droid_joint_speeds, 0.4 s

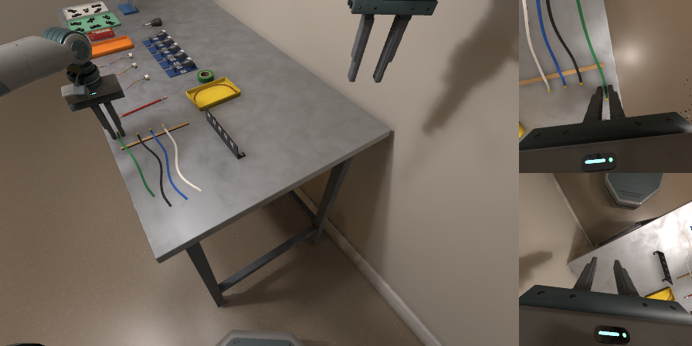R joints 110 35 -94 93 -73 96 -122, 626 -192 262, 0 0 -100, 0 100 0, 40. L joints 83 50 -89 73 87 -84 54, 693 450 15, 0 0 -100, -52 86 0, 14. Torso joints 657. Camera 132 4 556, 62 2 -79, 4 -100 0

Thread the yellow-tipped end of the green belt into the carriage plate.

[0.00, 0.00, 0.00, -0.01, 0.00, 0.00, 0.00, 0.69, -0.01, -0.01, 0.01, -0.01, 0.00, 0.00, 0.00, 0.89, 0.000]
